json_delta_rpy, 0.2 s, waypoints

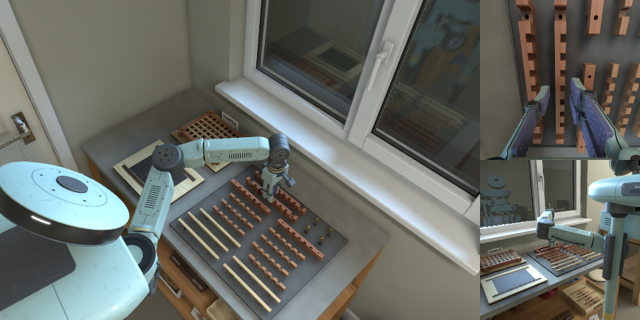R 795 88 67, 0 0 -100, -99 -14 0, 32. Base. Camera 141 -542 1250, 41 52 -75, 81 -58 4

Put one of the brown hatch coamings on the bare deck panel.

{"arm": {"position": {"x": 0.0, "y": 0.0, "z": -17.0}, "rotation": {"roll": 0.0, "pitch": 0.0, "yaw": 0.1}}, "base": {"forward": -0.3, "left": 0.1, "turn_left": 0.0}}
